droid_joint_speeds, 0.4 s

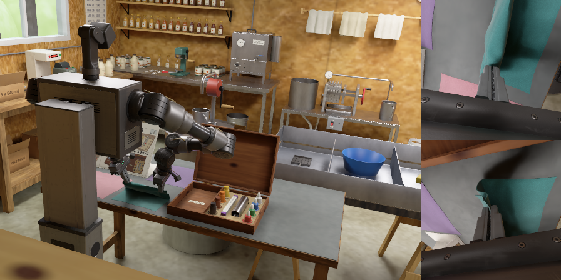R joints 53 39 -97 130 -66 -57 76, 336 -174 66, 29 20 -94, -96 3 -29, 2. L joints 68 6 -112 120 -69 -52 105, 338 13 78, 27 -26 -93, -96 3 -29, 2. Torso joints 858. Base. Camera -1246 -895 924, 90 28 -32, 31 -95 6

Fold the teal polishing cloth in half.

[-0.48, 0.20, 0.18, 0.01, 0.75, -0.31, -0.98, 1.00, -0.18, -0.05, -0.15, 0.01, -0.01, -0.37, 0.05, 0.99, 0.000, 0.000, 0.000, 0.000]
